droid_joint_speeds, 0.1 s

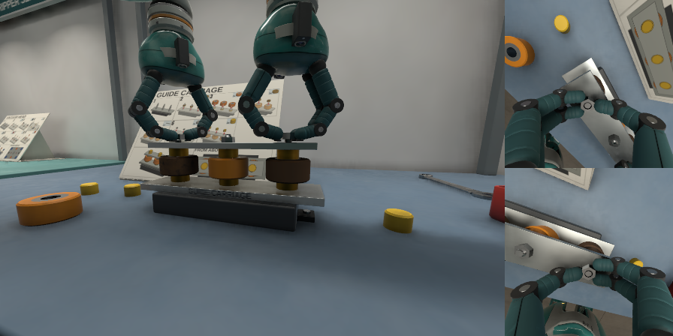R joints 131 37 -75 98 -73 92 -21, 424 45 102, 0 -1 -100, 37 -93 1, 12, tips 0 -17 129, 12 13 130, -12 12 130. L joints 127 84 -80 122 -70 90 31, 427 215 102, 1 0 -100, 83 -56 1, 11, tips 0 15 129, 12 -13 130, -12 -13 130. Torso joints 370. Base. Camera 182 25 102, 95 27 -14, 27 -96 0

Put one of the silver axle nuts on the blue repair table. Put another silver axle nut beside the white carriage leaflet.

[0.00, -0.01, 0.03, -0.01, 0.00, 0.04, -1.63, 0.92, 0.000, 0.000, 0.000, 0.000, 0.000, 0.000, 0.000, 0.000, 0.000, 0.10, 0.00, -0.08, 0.00, 0.02, -0.01, 1.71, 0.95, 0.000, 0.000, 0.000, 0.000, 0.000, 0.000, 0.000, 0.013, -0.002, -0.004, 0.000, 0.000, 0.00]
